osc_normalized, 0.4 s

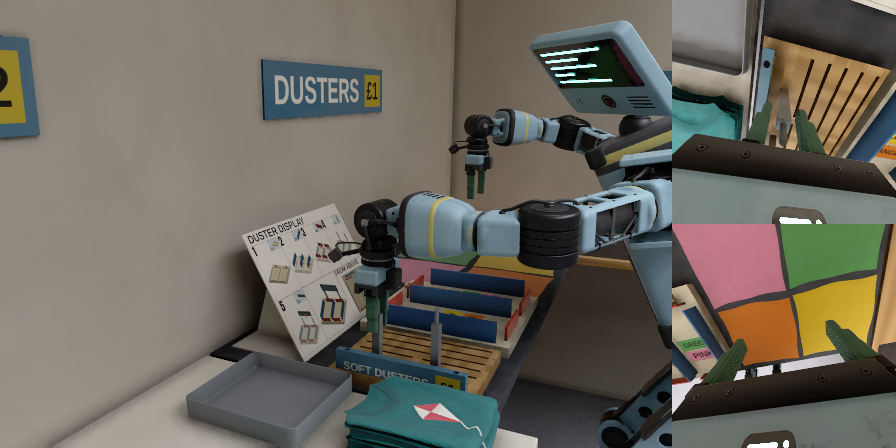R 545 -291 252, 0 1 -100, 0 -100 -1, 110. L 517 535 118, 0 0 -100, 0 -100 0, 34. Base. Camera 79 1514 551, 46 -86 -21, -88 -47 -1

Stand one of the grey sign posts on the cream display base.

[0.000, 0.000, 0.000, 0.000, 0.000, 0.000, -1.00, -0.002, 0.002, -0.003, 0.010, -0.002, 0.000, 1.00, 0.000, 0.000, 0.000]
